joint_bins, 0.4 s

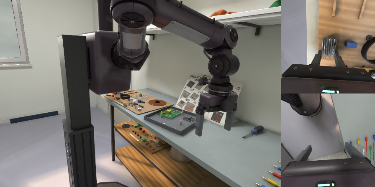R joints 53 133 -63 126 -74 18 -164, 201 -518 214, 0 -1 -100, 97 -25 0, 110. L joints 90 69 -126 48 -61 23 -102, 408 663 29, 0 0 -100, 5 -100 0, 39. Torso joints 758. Base. Camera -277 -779 466, 55 79 -27, 82 -56 2

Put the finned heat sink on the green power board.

128 128 128 128 128 128 128 255 160 145 140 176 99 93 145 84 128 128 128 128
